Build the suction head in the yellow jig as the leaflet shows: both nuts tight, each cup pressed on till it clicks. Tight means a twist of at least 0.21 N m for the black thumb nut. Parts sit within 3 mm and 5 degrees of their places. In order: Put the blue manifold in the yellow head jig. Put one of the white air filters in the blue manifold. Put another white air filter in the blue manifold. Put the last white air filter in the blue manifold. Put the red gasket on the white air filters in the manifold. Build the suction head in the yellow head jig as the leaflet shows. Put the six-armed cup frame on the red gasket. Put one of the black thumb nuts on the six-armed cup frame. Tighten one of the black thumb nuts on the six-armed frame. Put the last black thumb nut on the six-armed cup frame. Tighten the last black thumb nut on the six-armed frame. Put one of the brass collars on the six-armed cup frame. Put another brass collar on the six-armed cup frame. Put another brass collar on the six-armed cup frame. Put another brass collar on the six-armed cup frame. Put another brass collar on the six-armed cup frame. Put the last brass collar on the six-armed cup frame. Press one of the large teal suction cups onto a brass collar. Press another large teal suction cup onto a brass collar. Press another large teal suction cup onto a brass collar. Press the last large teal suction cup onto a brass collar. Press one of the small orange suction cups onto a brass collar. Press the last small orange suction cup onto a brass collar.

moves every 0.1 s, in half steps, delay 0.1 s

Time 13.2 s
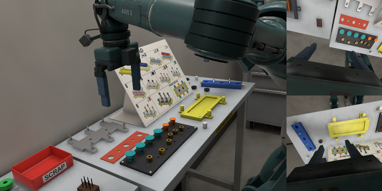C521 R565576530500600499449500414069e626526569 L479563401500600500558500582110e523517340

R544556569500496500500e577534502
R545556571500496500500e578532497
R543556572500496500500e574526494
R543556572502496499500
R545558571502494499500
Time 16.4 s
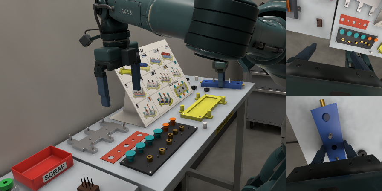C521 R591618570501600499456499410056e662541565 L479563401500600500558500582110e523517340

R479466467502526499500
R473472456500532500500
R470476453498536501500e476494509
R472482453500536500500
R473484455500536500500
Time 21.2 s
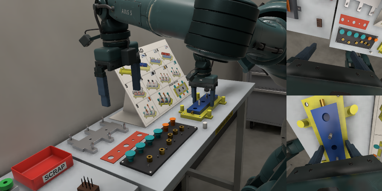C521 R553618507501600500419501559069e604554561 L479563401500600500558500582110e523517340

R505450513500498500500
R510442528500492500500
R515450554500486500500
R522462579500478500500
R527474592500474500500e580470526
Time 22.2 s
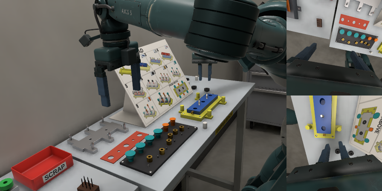C521 R563601541500600499405500531029e631542570 L479564401500600500558500582110e523517340

R501500602502470499500
R485502599502470499500
R465512591500472500500
R453526581500474500500
R449542572502476499500
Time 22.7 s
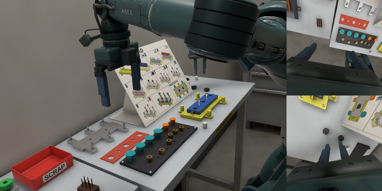C521 R561602568500600499400500504029e635541570 L479563401500600500558500582110e523517340

R452552562503478501500
R465544545501484502500
R479530529501490502500
R488514513
R494506502502498499500
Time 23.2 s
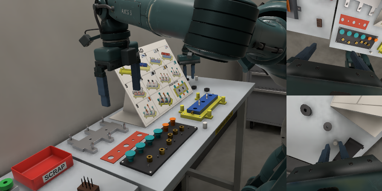C521 R550612583500600499401500486029e623546568 L479563401500600500558500582110e523517340

hold
R500500500
hold
L502504499
L504510499501496497500
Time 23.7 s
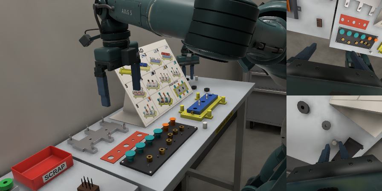C521 R550613584501600499401500485029e622546568 L479564401500600500558500582110e523517340

L506522500502492495500
L511534500504488492500
L517544505504486492500
L523552511505484490500
L529560521506482487500e491560499
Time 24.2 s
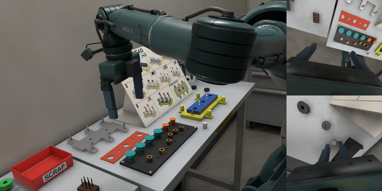C521 R550613584500600499401500485029e622546568 L483572401506600503549494587110e522524339

L536566534505484485500e489570506
L543568548505486485500e482578515
L550566561503488486500e476578528
L555560576503492486500e471576538
L565554589502496487500e465574551
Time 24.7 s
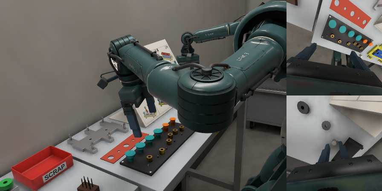C521 R550613584501600499401500485029e622546568 L494590414519598509535485592110e518544341

L573544595500500489500e462568565
L578532597500504494500e461558574
L582522596499508498500e460546583
L584514591498510501500e461534591
L583508581498512505500e462520595
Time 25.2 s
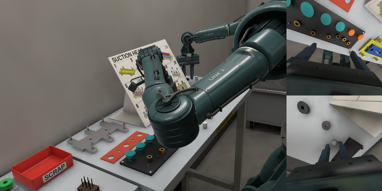C521 R550613584501600499401500485029e622546568 L515600441525596507537483591110e507561361

L579504569497514510500e465508596
L574500556497514514500e468496595
L567500544497512516500e475490590
L558500532497512516500e481484582
L547500523499512515500e487480571
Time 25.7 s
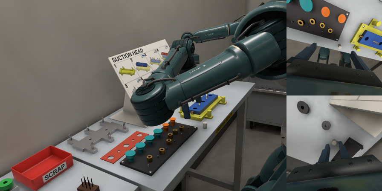C521 R550613584501600499401500485029e622546568 L536601457514599501549492587110e498563387

L538500516499510515500e490478561
L529500511498506513500e493482551
L521500505500506511500e497484537
L512500504500504506500e497488522
L507500502e498492511
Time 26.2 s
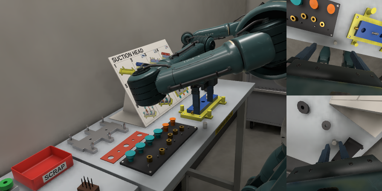C521 R550613584500600499401500485029e622546568 L544601460501600499557500582110e495558404

hold
L500500500500502500500
hold
hold
L500510500500498500460
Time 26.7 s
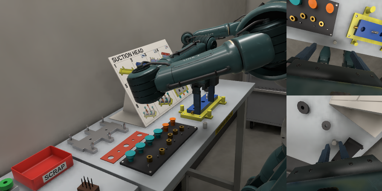C521 R550613584500600499401500485029e622546568 L545601460501600499557500582110e495557405

L502524499500498500460
L500542500500500500460
L501554502500500500460
L500546500500500500460
L500530500501500502460
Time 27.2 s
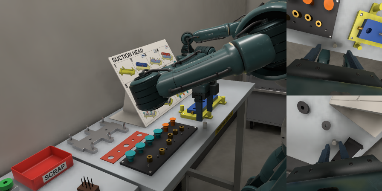C521 R550613584500600499401500485029e622546568 L545609461501600499557500582082e496561404

L500514500501500502460
L500504500500500500465
hold
hold
hold
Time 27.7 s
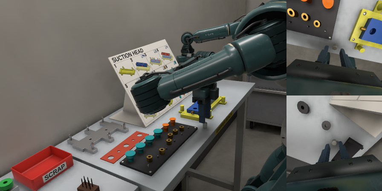C521 R550613584500600499401500485029e622546568 L545613460500600499557501582033e497563403

L503508501502500499500
L503518501
L503524501
L500522500
L500512500
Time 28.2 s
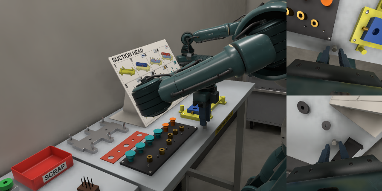C521 R550613584500600499401500485029e622546568 L546617461501600500557500582029e498565403

L500504500
hold
L500500500500500500482
hold
hold
hold
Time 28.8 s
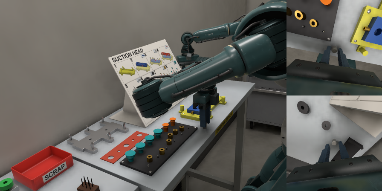C521 R550613584500600499401500485029e622546568 L545618461501600500557500582020e498566402

hold
hold
L500500500500500500495
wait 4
L500486500
L501468502
L501446508
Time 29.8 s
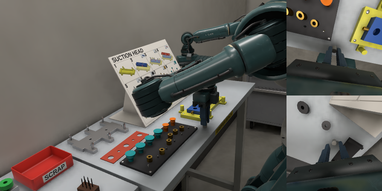C521 R550613584500600499401500485029e622546568 L545616461501600500557500582015e498565402

L499434520
L496450546
L493474573e504480564
L491490591
L489498593
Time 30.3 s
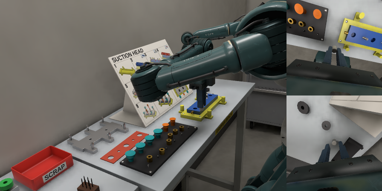C521 R550613584500600499401500485029e622546568 L544604473501600499557500582015e497559413

L491506580
L493512562
L494520536
L498526513
L501518502
